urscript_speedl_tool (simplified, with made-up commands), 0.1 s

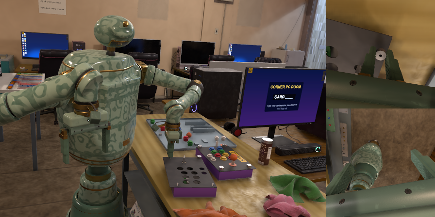R -191 352 731, 1 100 1, -73 1 -68, 110. L 72 549 1193, 0 100 0, -15 0 99, 19. Base. Camera 1463, 2 27 96, 100 -7 0

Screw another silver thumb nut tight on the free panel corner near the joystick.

right: speedl(in_tool([0.000, 0.000, 0.000, 0.00, 0.00, 0.00]), a=5)
right: rq_move(0)
left: speedl(in_tool([0.000, -0.002, 0.022, 0.00, 0.00, 0.00]), a=5)
left: rq_move(255)
set_base([0.000, 0.000, 0.00])
